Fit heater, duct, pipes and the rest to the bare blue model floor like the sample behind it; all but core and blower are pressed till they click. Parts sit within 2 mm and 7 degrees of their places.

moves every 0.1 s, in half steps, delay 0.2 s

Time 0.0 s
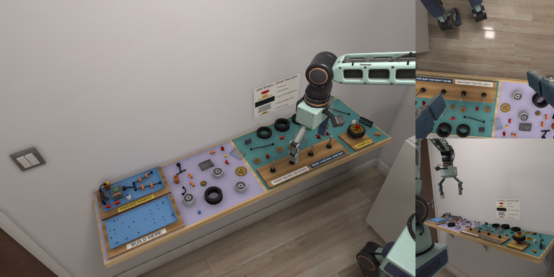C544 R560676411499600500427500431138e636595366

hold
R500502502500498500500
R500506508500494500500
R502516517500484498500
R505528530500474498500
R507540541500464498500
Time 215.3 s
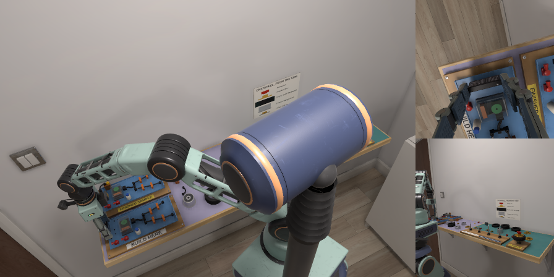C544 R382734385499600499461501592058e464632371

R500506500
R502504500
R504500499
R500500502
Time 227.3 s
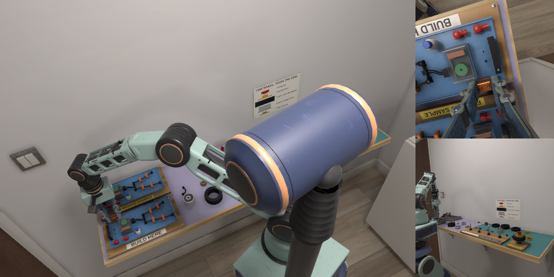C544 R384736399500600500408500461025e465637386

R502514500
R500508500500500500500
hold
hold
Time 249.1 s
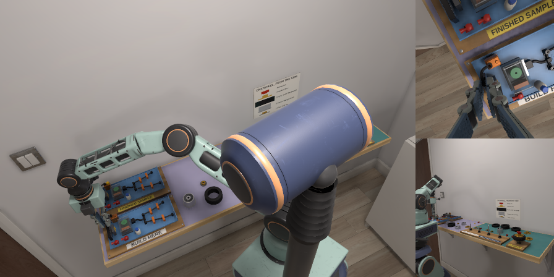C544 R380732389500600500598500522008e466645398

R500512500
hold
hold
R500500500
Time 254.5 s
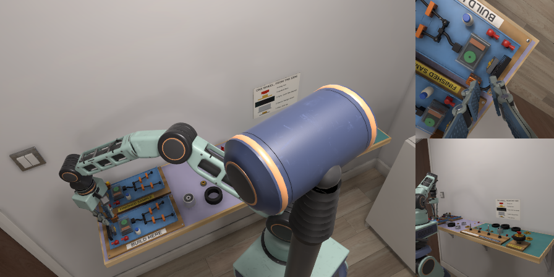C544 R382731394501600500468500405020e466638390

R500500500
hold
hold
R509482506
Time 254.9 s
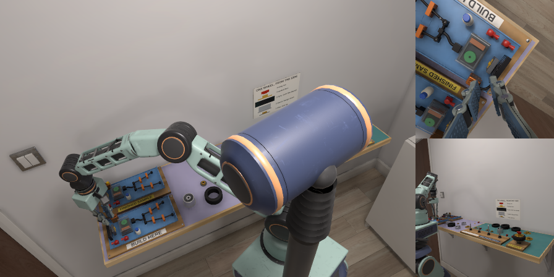C544 R382731394500600500468500405020e466638390

R521468517
R550468539500504502500
R576482559500508500500
R592490571500510500500e574446536
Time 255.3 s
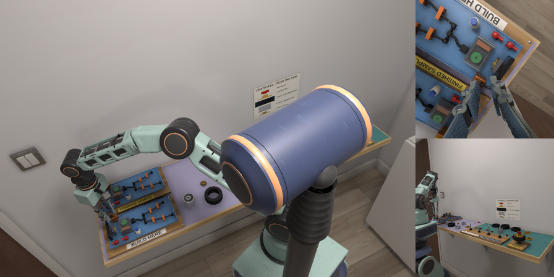C544 R387727398500600500467500406020e471632392

R596494572500512500500e574452534
R596498572500514500500
R596500572499516498500
R596502572499516498500
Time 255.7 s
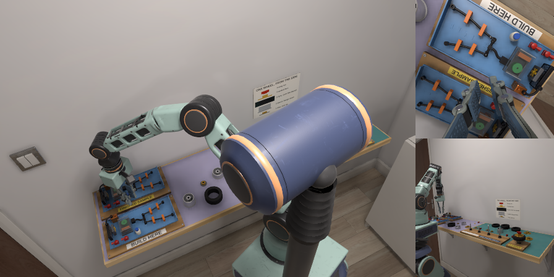C544 R407725414499600500458500409020e488621398

R597502575500518498500
R595502574500518498500
R592504571500518500500
R594506572500518500500
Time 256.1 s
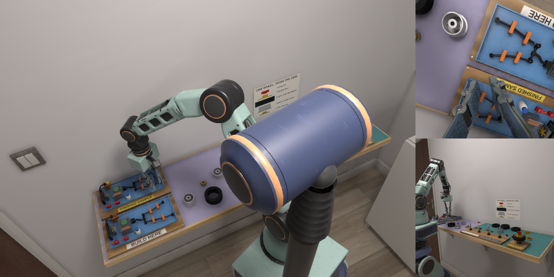C544 R428725430500600500447500415020e501614401

R596506572500518498500
R594506572500518498500e545492517
R594508572500518498500
R595508574500516498500
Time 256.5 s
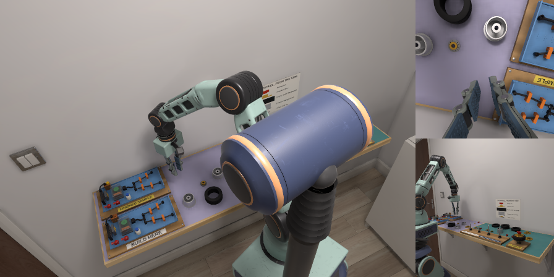C544 R449727446500600500436500423020e511611403

R593508574500516500500
R594510572500516500500
R596512572500514500500
R590514571500512500500
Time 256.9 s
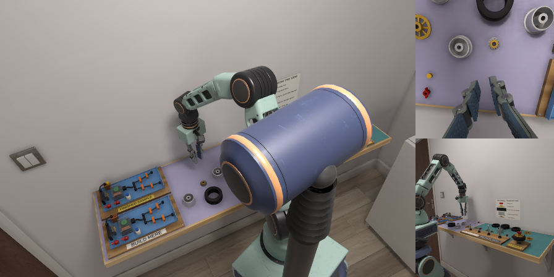C544 R470728462500600500427500432020e520611407

R585516566500510498500
R568518551500506498500
R545516535
R522510518502502500500
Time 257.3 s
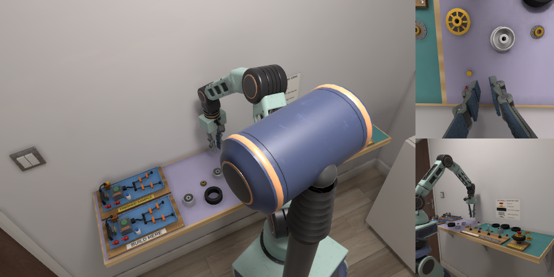C544 R488732476500600499422500437020e526614413

hold
hold
R498500500
hold
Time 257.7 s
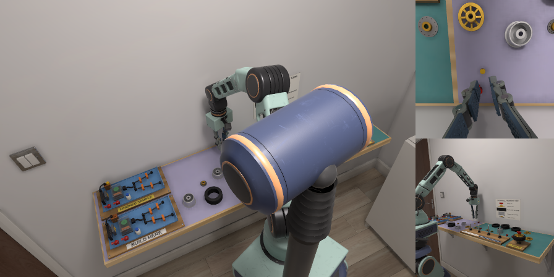C544 R491733478499600500422500438020e528615414

hold
R505516495500500500503
R511532490e508508510
R511544490
R508546494
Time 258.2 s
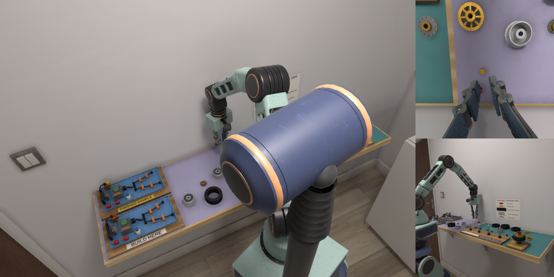C544 R491735478500600500422500438023e528616415

R503540497
R500530498
R500516500
hold
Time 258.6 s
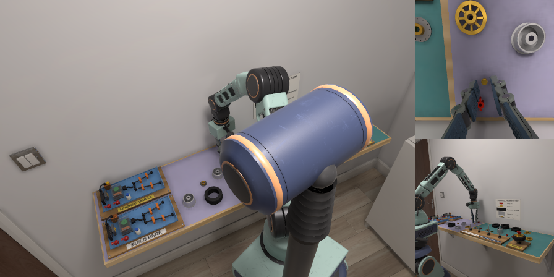C544 R493745477500600500421500438023e528619418

hold
R500500500500500500477
hold
hold
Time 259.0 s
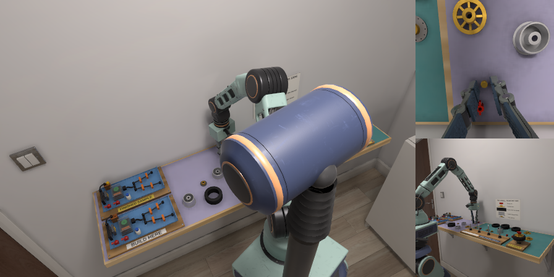C544 R493746477500600500421500438022e528619419

hold
hold
hold
R500496500
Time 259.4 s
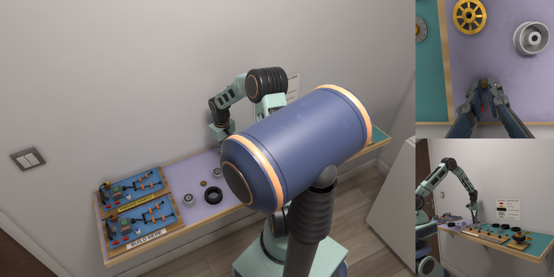C544 R493746477500600500421500438011e528619419

R500472500
R500442500
R493412494
R479402485499498498500
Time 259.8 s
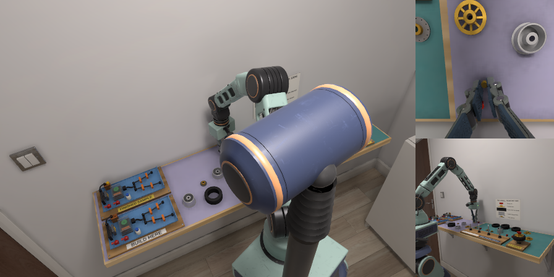C544 R493739477500600501422500438010e528616416

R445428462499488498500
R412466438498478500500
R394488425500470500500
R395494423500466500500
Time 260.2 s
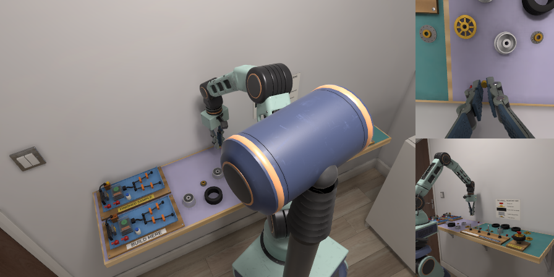C544 R481724469500600500427500432010e525610407

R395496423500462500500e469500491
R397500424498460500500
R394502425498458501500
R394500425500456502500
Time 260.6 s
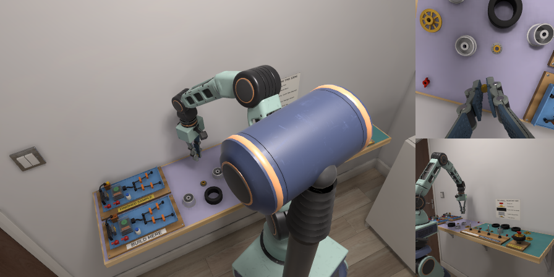C544 R459723452501600501449501414006e518610404

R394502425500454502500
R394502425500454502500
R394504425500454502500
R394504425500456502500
